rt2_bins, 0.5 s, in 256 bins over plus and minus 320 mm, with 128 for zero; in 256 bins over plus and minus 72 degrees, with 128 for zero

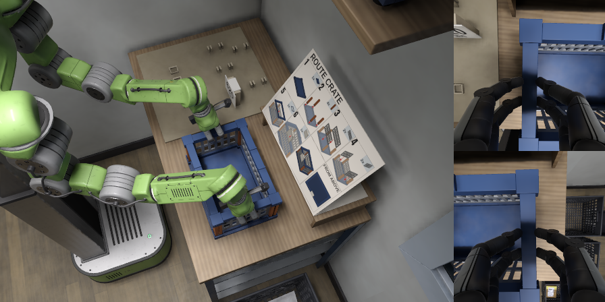R 520 -385 160, 23 1 -97, 1 -100 -1, 17, tips 18 -17 145, 18 16 145, -18 16 145, -18 -18 145. L 518 -93 161, 23 0 -97, 0 -100 0, 17, tips 18 17 146, 18 -16 145, -18 -16 146, -18 17 146. Base. Camera 352 -742 1268, 14 45 -88, 94 -33 -2

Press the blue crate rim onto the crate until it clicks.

0 128 128 126 128 128 128 250 128 123 132 128 134 133 128 134 133 128 121 133 128 128 126 128 128 128 251 128 134 132 128 121 134 128 121 134 128 136 134 128 128 128
